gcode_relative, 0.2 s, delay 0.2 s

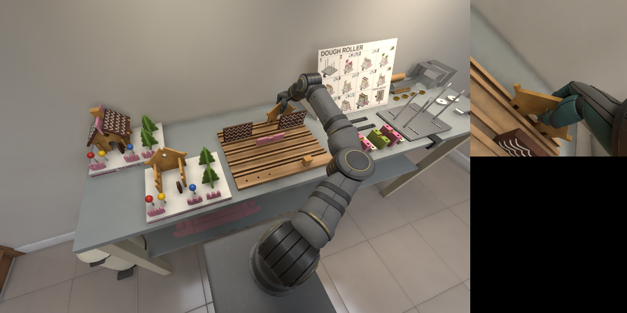R 592 -266 939, 0 0 -100, 100 0 0, 4, tips 13 30 105, 18 47 106, 3 47 106. Base. Head -18 52. Camera 11 135 1469, 59 -19 -79, -31 -95 0

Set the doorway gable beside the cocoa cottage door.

G91 G1 X-1.4 Y5.2 Z25.9 A0.0 B0.0 C0.0 S0.0
M100 (thumb) 0.1 -1.7 0.1
